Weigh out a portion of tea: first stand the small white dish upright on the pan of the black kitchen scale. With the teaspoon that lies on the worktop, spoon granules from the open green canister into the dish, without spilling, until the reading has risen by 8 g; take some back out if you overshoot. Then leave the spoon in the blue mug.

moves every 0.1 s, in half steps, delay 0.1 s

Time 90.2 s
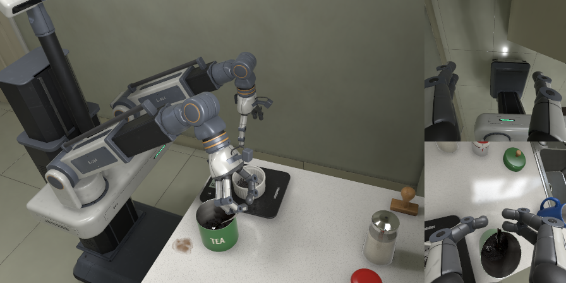C541 R494675393533578446443471423021t500480629i512518630m488518630e454640434 L502711509500600500457500410126t500575645i512426647m488426647e480661517

R484502500469506478500
R486502498474506481500
R490502499480504486500
hold
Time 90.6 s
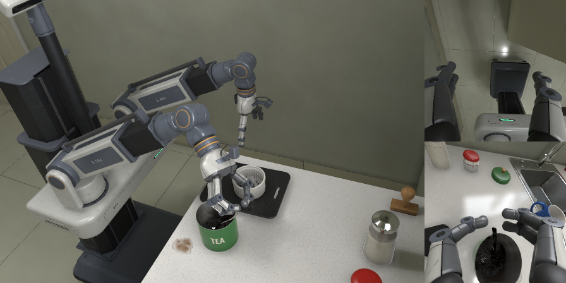C541 R492675392540558429435463433021t500480629i512518630m488518630e446651442 L502711509500600500457500410126t500575645i512426647m488426647e480661517

R497498500497502497500
hold
hold
hold
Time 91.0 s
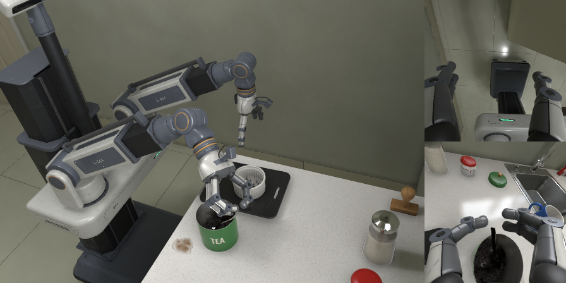C541 R491676392541553426433463436021t500480629i512518630m488518630e445654444 L502711509500600500457500410126t500575645i512426647m488426647e480661517

hold
hold
hold
hold
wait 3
